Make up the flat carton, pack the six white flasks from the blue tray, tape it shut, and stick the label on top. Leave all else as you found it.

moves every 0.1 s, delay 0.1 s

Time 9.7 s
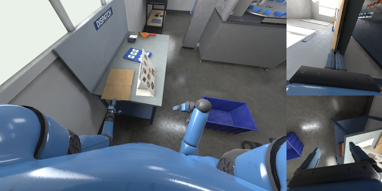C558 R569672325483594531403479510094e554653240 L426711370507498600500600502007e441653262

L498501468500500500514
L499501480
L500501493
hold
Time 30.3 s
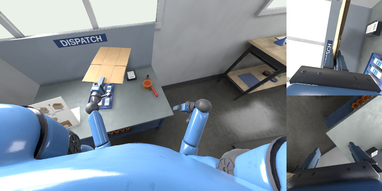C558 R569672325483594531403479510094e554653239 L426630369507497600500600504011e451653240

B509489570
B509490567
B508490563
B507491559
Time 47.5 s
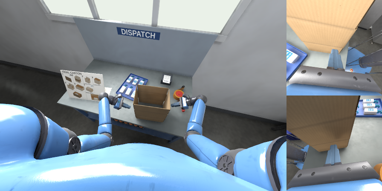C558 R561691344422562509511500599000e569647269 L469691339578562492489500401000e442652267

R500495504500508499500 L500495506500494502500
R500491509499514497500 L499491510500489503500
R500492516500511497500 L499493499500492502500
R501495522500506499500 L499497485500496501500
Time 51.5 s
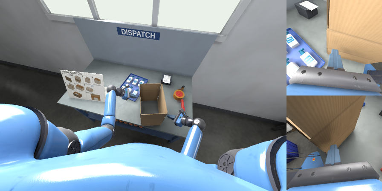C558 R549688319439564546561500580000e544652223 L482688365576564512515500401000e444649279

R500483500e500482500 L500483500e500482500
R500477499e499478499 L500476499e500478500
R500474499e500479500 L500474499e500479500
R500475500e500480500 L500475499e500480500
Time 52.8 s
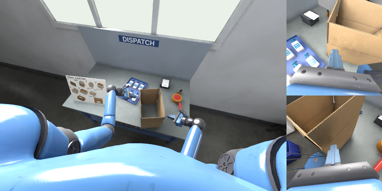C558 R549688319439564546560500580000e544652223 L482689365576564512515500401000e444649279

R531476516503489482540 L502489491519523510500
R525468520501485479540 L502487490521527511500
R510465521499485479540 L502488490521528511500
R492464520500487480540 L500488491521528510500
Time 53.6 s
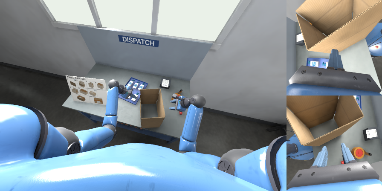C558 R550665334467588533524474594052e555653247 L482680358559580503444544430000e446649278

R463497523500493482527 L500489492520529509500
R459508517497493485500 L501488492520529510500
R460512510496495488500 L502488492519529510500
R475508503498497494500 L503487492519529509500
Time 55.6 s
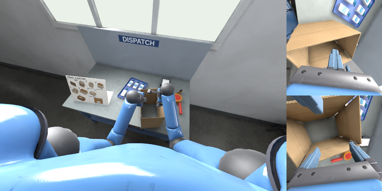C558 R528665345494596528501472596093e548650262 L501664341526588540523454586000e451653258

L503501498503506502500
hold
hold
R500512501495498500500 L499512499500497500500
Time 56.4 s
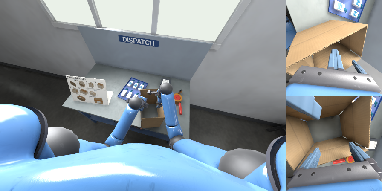C558 R528674345493598517497483598093e548650264 L502674339525587543536450579000e447653252

R518506501 L482506499
R521501500 L480501499
R517499499501501500500 L483500498
R500492499503500500500 L500492499
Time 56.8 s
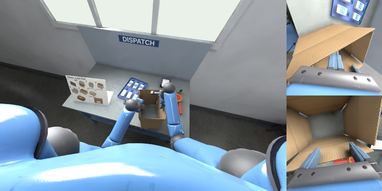C558 R535678345492599512496488599093e550650265 L495678339525587543536450579000e444653247

R482484500506500500500 L517483500
R476474501510500500500 L524473500
R478469503511500500500 L523468495
R483480512504500500500 L518478479
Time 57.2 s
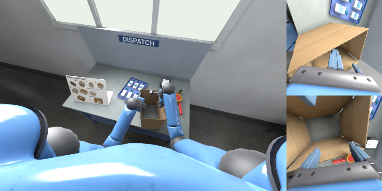C558 R530671345492597521497479598093e549650263 L500671338525587543536450579000e446653251

R488494521497500500500 L514492463
R490501526494500500500 L512499456
R490502527493500500500 L511500454
R490502527493500500500 L511501454
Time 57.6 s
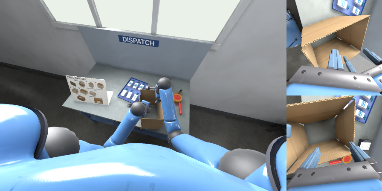C558 R524667354492598520497479598093e545647273 L507665325525586544536450579000e444653249

R491503526494499500500 L511502456
R493505521494499500500 L510507463
R495508514493500500500 L507515473
R497514505493500500500 L504527489
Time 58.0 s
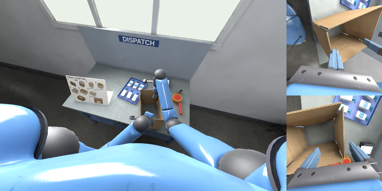C558 R520669364492599510496490599093e542639286 L512667306525586544536450579000e436653245

R499517495494500500500 L501534503
R500512486498500500500 L500524515
R501507479502500500500 L499511522
R501506477503500500500 L499508524
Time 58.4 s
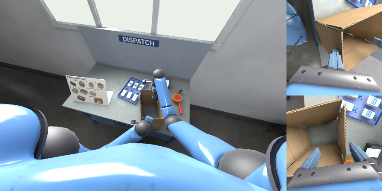C558 R519675363493600501496498600093e542639287 L513678306525587543536450579000e432652242

R501508477502500500500 L499511523
R501511478 L499515522
R501515478498500500500 L498518520
R501520478496500499500 L498520517
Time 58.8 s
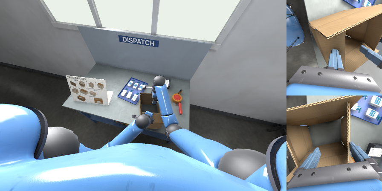C558 R519678354492600506496494600094e543645277 L512683316526586543536450579000e436653244

R501524480495500499500 L498521513
R501527484 L498520510
R501529488497500500500 L499519507
R501527493 L499515505
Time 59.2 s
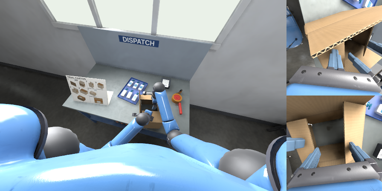C557 R520686346493600503496497600094e545648270 L512689322526586544535450579000e438653245

R500523496 L499510502
R500521497496500500500 L499496494496496499500
L498481487493491496500
L496474489488484491500
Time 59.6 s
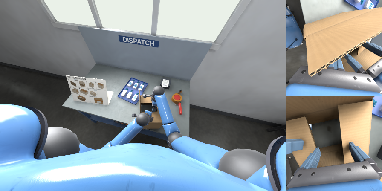C557 R520693344493600502498498600092e546649268 L512690321525587543533451581000e438653244

R501501498 L493477493483477487500
L492479496480474486500
L492480497479473487500
L494481499479473487500
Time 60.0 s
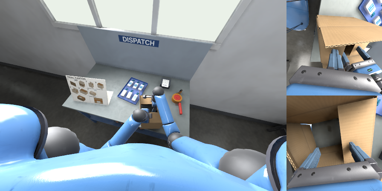C558 R520694344492600501497499600094e546649267 L509680317529591530498469595000e440653245

L495482500480473487500
L495484501480473488500
L495485501479473489500
L495486502478474489500
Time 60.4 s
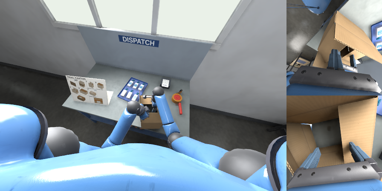C558 R520694343493600501497499600093e546649267 L506672316538591515455503589000e444653248

L495488503478474490500
L494490505478473490500
L494491507478473490500
L492492507478474491500
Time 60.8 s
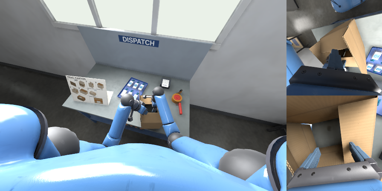C558 R520694343493600501497499600093e546649267 L504667318549587503428538558000e447653252

L490492508477474491500
L489493509477474491500
L488494509477474491500
L487495510476475491500
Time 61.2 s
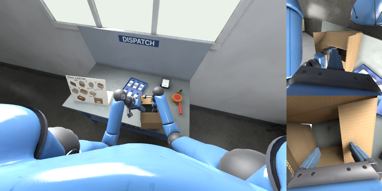C558 R520694343493600501497499600093e546649267 L499663322563578495422563502000e447653255

L485496510476475491500
L485498510476475491500
L485499511476475491500
L486501511476475492500
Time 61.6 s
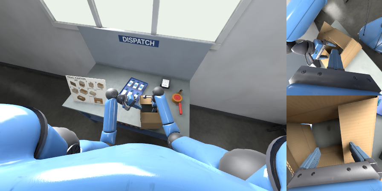C558 R520694343493600501497499600093e546649267 L493661326574567495438565456000e446653255

L487504511476475492500
L489508512476474492500
L490511513476474492500
L491514513476475492500
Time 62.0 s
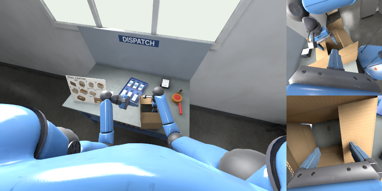C558 R520694343493600501497499600093e546649267 L487663331583556502471546416000e446653253

L492516512476475492500
L492519512476474493500
L492520511478476493500
L495513507487485496500
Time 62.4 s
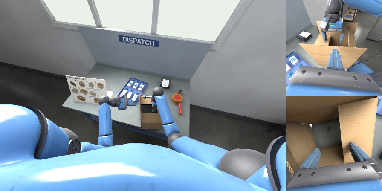C558 R520694343493600501497499600094e546649267 L483670336586549516511512401000e446653249

L499504502495495499500
hold
hold
hold
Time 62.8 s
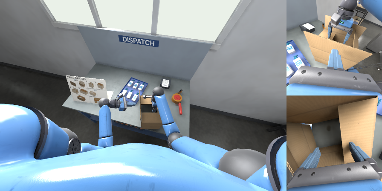C558 R520694343493600501497499600093e546649267 L482674338585548521524499403000e447653248

hold
hold
L501500500
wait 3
L501492494512510504500
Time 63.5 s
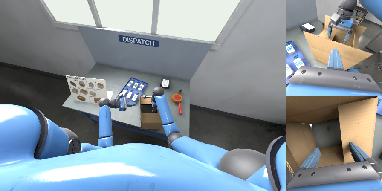C558 R520694343493600501497499600093e546649267 L482674338585548521524500403000e447653248

L502485488523521509500
L503484486526524511500
L504486487525525510500
L505488487525525510500
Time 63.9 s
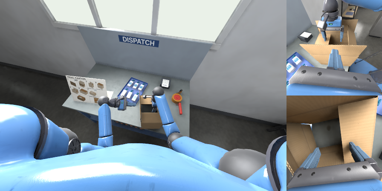C558 R520695343493600501497499600093e546649267 L483669334584553514499528404000e447653248

L506490488524525510500
L509491489524526510500
L511493491524527511500
L512494491524526511500
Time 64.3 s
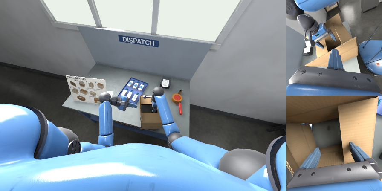C558 R520695343493600501497499600093e546649267 L486664329578562504458557429000e446653251

L514496491523526510500
L515497491523527510500
L516498491524527510500
L516499491524526509500
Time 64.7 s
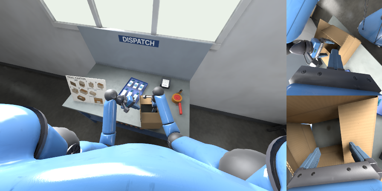C558 R520695343493600500497499600093e546649267 L493662324566575499426565483000e447653253

L515500490524526509500
L514501490524527509500
L513502489524527509500
L511503489523526509500
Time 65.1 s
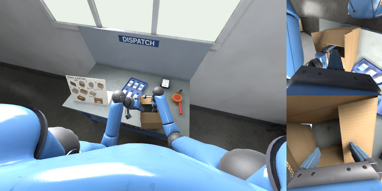C558 R520695343493600500497499600093e546649267 L499662320555584504421549537000e446653251

L510505489523527509500
L508507490523527510500
L507509491522527511500
L507511492521527512500
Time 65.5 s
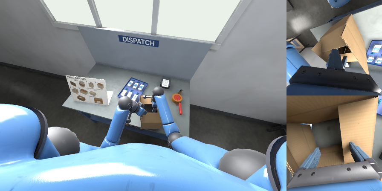C558 R520695343493600500497499600093e546649267 L503665316546588513437522575000e444653247

L507513494521527513500
L507514495521527514500
L508515496520527515500
L510516497519527516500
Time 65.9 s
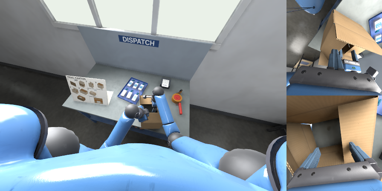C558 R520695343493600500497499600093e546649267 L506670313536590525473484595000e440653243

L511516497519527516500
L512515497519527516500
R500499499 L512514498518525515500
R501488498 L507513504511515509500
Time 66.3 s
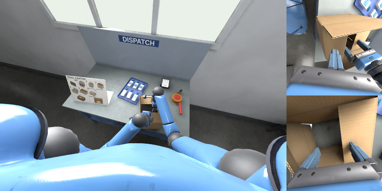C558 R520694343493600500497499600094e546649267 L512678311526588540526454585000e435652243

R501476497 L502512510
R501473503501500500500 L500512512500500500500
R500477508503500500500 L499513512
R500490505 L499516512
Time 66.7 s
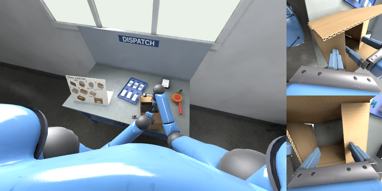C558 R520686343493600501497498600094e545648268 L513683315525586543535450579000e436653243

R499504498499500500500 L499519512
R500517491497500500500 L500519508
R500524489497500500500 L500516505
R500524492 L500511503
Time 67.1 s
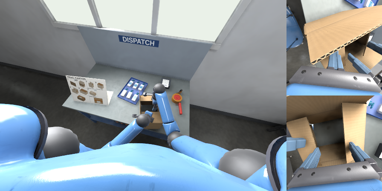C558 R520687343493600501497498600094e545649268 L513690319525586543535450579000e437653244

R500519495 L499504500
R501511498 L499490491497496499500
L498475483494491496500
L496474485488483492500
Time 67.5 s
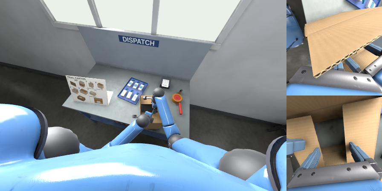C558 R520695340493600500497500600093e546649264 L512689317525587542531452582000e436653243

L493481492482476488500
L493483495480473487500
L494483496480473488500
L495484496479473488500
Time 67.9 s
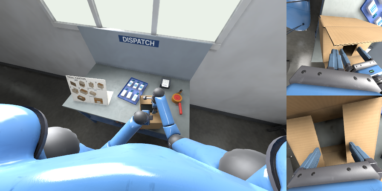C558 R520694341493600500497500600093e546649265 L509680313528592528492473596000e440653244

L495484496479473488500
L496484497479473489500
L496484498479474489500
L496485500479474489500
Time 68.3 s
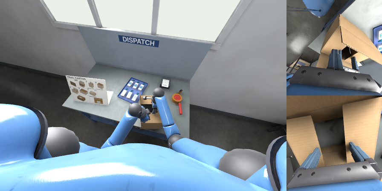C558 R520694341493600500497500600093e546649265 L507674312535593513455504589000e443653246

L496487502479473489500
L495488504478473489500
L493488506478474489500
L492489507477474490500
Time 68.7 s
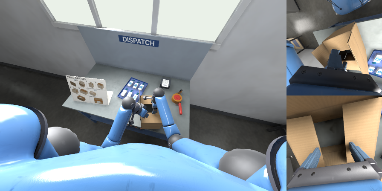C558 R520694341493600500497500600093e546649265 L505668313548588501428539557000e445653249

L490491508477474490500
L488492510477475490500
L487492511477475491500
L486493512476475491500
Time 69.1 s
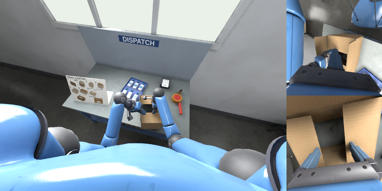C558 R520694341493600500497500600093e546650265 L501664316563577493423563509000e446653251

L485495512476475491500
L484497512476475491500
L484499512476475492500
L485502513476474492500
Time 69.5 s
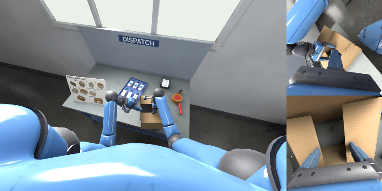C558 R520694340493600500496500600093e546649265 L494661322576565494439567457000e446653251

L486504514476474492500
L488507514476475493500
L490510514476475493500
L491514514476475493500
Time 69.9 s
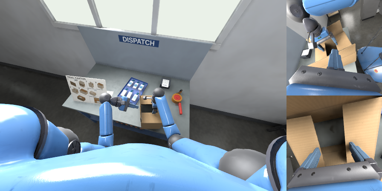C558 R520694341493600500496500600093e546649265 L488663328584554503472548417000e446653250

L492517514475475493500
L492519514475475494500
L493519512477477494500
L496513507486485496500
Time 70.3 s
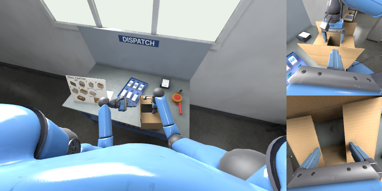C558 R520694340493600500496500600093e546649265 L484670334586549516511513401000e447653247

hold
hold
hold
L510499499500499501500
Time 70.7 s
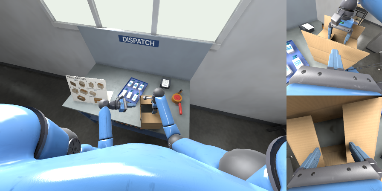C558 R520694341493600500496500600093e546649265 L483674336585548521524500403000e447653245

L520498498500498501500
L523499499500498500500
L522501500
L522503501
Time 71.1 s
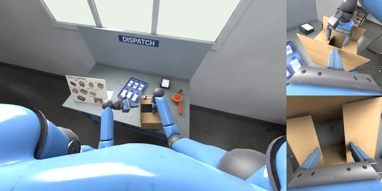C558 R520694341493600500496500600093e546649265 L489673335584549523526500404000e447653243

L522506501
L522510501
L522515501
L520520501500500501500
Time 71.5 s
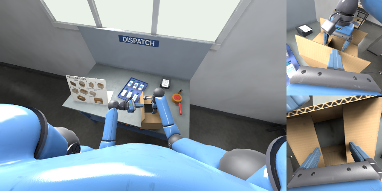C558 R520694341493600500497499600093e546650265 L499675336585548524527500404000e446653243

R501498500500500500460 L517521501
R504479502502500502460 L510516501
R509458505505500505460
R511448510509501512500
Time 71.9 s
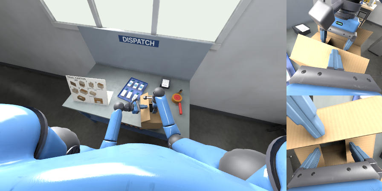C558 R521691341492600502497498600093e546650265 L506681336585548524527500404000e445653243

R513447514511502520500
R518450514512503524460
R524454513513505525460
R535466509510507525460
